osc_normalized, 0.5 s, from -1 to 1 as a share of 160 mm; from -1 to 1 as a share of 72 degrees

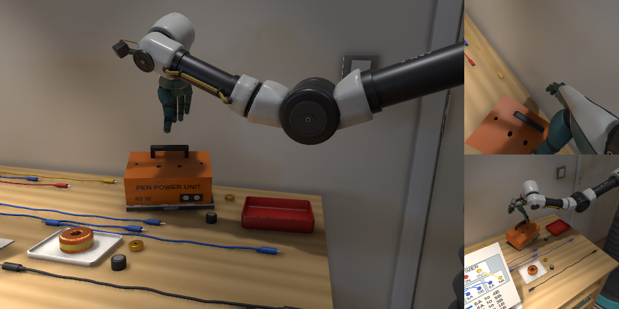R 576 -554 1006, 0 0 -100, 10 -99 0, 96, tips 15 -30 112, 21 124 113, 4 124 113, -13 124 110, -28 118 91. Base. Camera 454 262 1138, -4 -97 -23, -100 3 3

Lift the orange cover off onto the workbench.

[-0.002, 0.002, -0.145, 0.000, 0.000, 0.000, -1.00, 0.000, 0.000, 0.000, 0.000, 0.000, 0.000, 0.000, 0.000, 0.000, 0.000, 0.000, 0.000, -0.001, 0.006, -0.005, 0.000, 0.000, 0.000]
